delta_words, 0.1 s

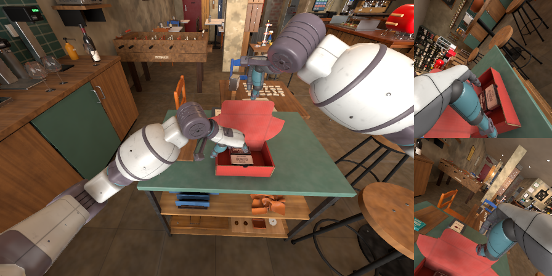R 171 259 545, 1 96 27, 4 -27 96, 30, tips 21 33 153, 30 83 155, 6 83 154. L 92 466 423, 6 95 32, -99 10 -12, 80, tips 21 11 153, 21 -126 154, 9 -54 92. Head 15 42. Camera 1405, 0 68 74, 100 0 0

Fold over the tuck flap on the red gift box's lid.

R left 2 down 21 away 2 close 1t501500500i500500500m500499500 L right 0 close 1t500500500i500499500m500500500
